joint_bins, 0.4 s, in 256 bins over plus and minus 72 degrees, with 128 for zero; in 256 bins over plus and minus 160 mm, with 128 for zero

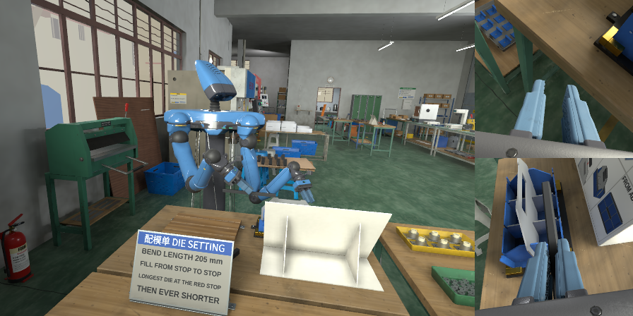R joints -26 50 87 39 -98 146, 599 198 1075, 13 76 -63, 98 -17 0, 11. L joints 65 6 136 29 -101 156, 355 557 934, 67 31 -68, 42 -91 0, 23. Torso joints 551. Base. Camera 1745 104 1484, -97 3 -22, 2 100 4

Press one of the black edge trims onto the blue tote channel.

110 130 123 116 138 137 0 128 128 128 128 128 128 62 128 128 128 128
